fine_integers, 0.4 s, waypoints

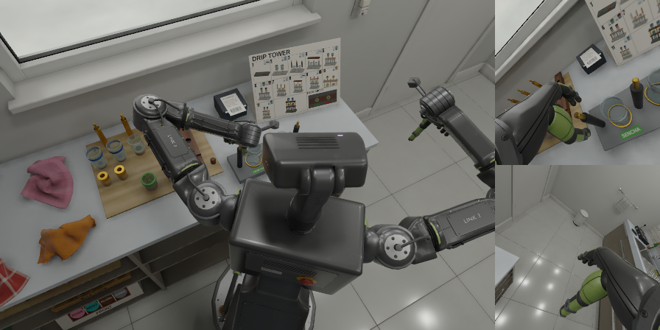R 489 -373 1134, -1 1 -100, 58 -82 -1, 96, tips 15 -12 123, 21 106 124, 4 106 125, -13 107 122, -28 104 102. L 400 231 973, 2 -1 -100, -76 -65 0, 56, tips 15 -9 124, 24 -81 126, 7 -80 125, -10 -41 60, -21 -40 55. Base. Camera -262 68 1941, 51 10 -85, 23 -97 3
48895,-37260,113430,-29873,-9488,56,9600,1495,-1203,12307,2111,10564,12424,395,10633,12532,-1254,10668,12163,-2815,10436,10223,39990,23117,97301,28532,-13061,303,5621,1504,-936,12439,2418,-8067,12554,704,-8048,12521,-980,-4131,5966,-2099,-3951,5466,0,0,0

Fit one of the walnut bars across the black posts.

48893,-37262,113433,-29881,-9489,54,9600,1492,-1200,12307,2113,10562,12425,393,10631,12533,-1256,10666,12164,-2816,10434,10224,41399,26823,100899,29729,-10117,172,9171,1497,657,12437,2412,-9983,12517,596,-10023,12494,-982,-3927,6454,-2104,-3937,5808,0,-23,-1
